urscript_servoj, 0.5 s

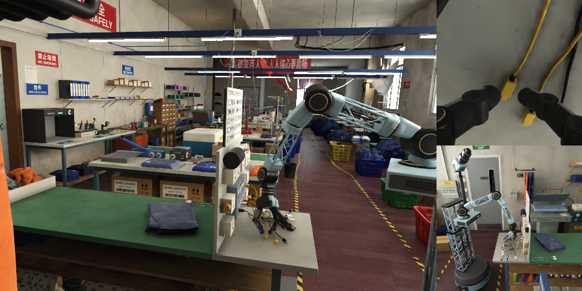R joints -27 64 -17 96 57 39 109, 679 232 41, -12 25 -96, -78 -62 -6, 20, tips 0 -23 176, 30 124 157, 0 20 178, -30 125 157. Torso joints 708. Base. Camera 139 1655 702, 50 -85 -15, -86 -51 3
servoj([-0.4729, 1.1250, -0.3054, 1.6692, 0.9999, 0.6747, 1.9018])
rq_move(222)
set_thumb([0.000, -0.023, 0.176])
set_index([0.030, 0.124, 0.157])
set_middle([0.000, 0.020, 0.178])
set_ring([-0.030, 0.125, 0.157])
set_torso([0.708])
set_base([0.000, 0.000, 0.0000])

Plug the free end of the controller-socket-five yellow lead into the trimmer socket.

servoj([-0.4775, 1.1422, -0.3091, 1.6642, 1.0278, 0.6691, 1.8945])
rq_move(221)
set_thumb([0.000, -0.022, 0.175])
set_index([0.030, 0.124, 0.158])
set_middle([0.000, 0.021, 0.178])
set_ring([-0.030, 0.124, 0.157])
set_torso([0.707])
set_base([0.000, 0.000, 0.0001])
